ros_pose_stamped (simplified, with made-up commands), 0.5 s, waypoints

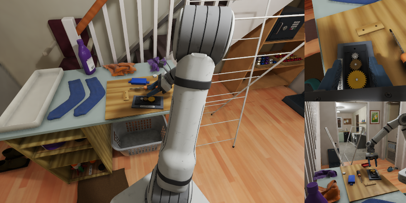R 471 -181 94, 44 62 -65, 81 -59 -1, 47. Camera -8 106 568, 60 -38 -70, -53 -85 0
pose: {position: {x: 0.4710, y: -0.1807, z: 0.0942}, orientation: {x: -0.809, y: -0.412, z: -0.372, w: 0.195}}
gripper: {position: 0.0467}

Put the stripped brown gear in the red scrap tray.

pose: {position: {x: 0.4831, y: -0.1625, z: 0.0498}, orientation: {x: -0.836, y: -0.354, z: -0.386, w: 0.166}}
gripper: {position: 0.0407}
